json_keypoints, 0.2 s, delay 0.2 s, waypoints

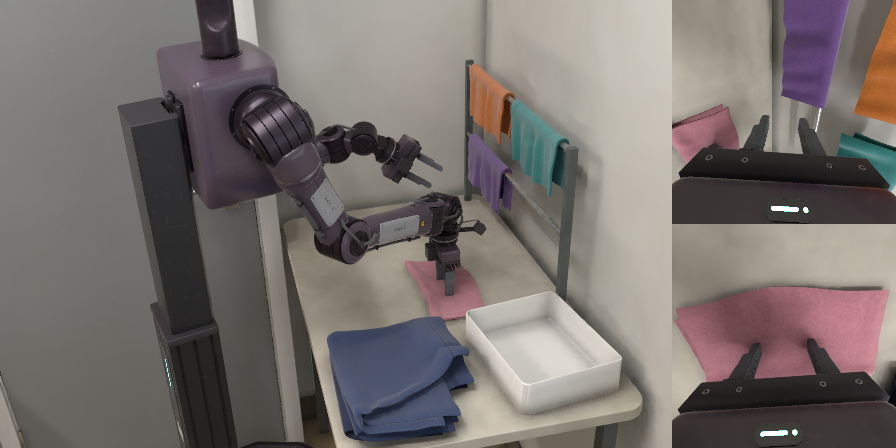R 525 -49 20, 1 0 -100, -26 -96 0, 66. L 594 123 227, 77 -28 -57, 54 -19 82, 42. Base. Camera -343 -1450 1081, 34 81 -47, 91 -42 -7
{"right": {"points": [523.5, -48.6, 139.7, 536.0, -7.7, 19.6, 513.3, -90.5, 19.8]}, "left": {"points": [501.0, 155.8, 296.1, 610.4, 117.0, 252.7, 577.0, 128.4, 202.1]}, "base": [0.0, 0.0, 0.000]}

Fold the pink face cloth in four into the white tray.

{"right": {"points": [523.1, -48.3, 133.3, 535.6, -7.4, 13.2, 512.9, -90.2, 13.4]}, "left": {"points": [501.5, 155.7, 296.0, 610.8, 116.9, 252.5, 577.4, 128.3, 202.0]}, "base": [0.5, 0.7, 0.001]}
